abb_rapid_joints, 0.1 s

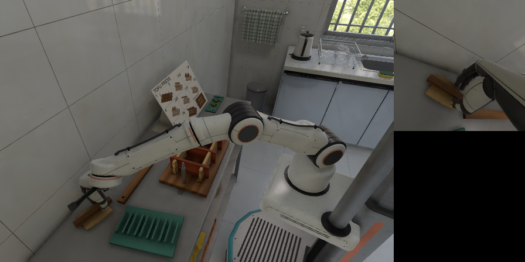R joints -44 58 53 -55 61 57, 716 492 44, 0 -1 -100, 98 -18 0, 36, tips 21 38 177, 34 95 178, 9 95 178, -14 57 94, -30 55 84. Torso joints 499. Base. Camera 137 736 799, 40 -67 -63, -86 -51 0
MoveAbsJ [-43.6,57.8,52.8,-54.6,61.4,56.6], vmax, fine, tool0;
g_MoveTo 35.9;
Set_thumb [21.0,38.0,176.8];
Set_index [33.6,94.8,177.9];
Set_middle [8.6,95.5,177.5];
Set_ring [-13.9,57.2,94.2];
Set_little [-30.1,55.4,84.5];
Set_torso [498.8];
Set_base [0.0,0.0,0.0];

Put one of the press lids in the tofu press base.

MoveAbsJ [-43.6,58.4,53.0,-54.8,60.6,57.6], vmax, fine, tool0;
g_MoveTo 36.0;
Set_thumb [21.1,37.8,176.8];
Set_ring [-14.0,57.5,93.7];
Set_little [-30.5,55.7,84.2];
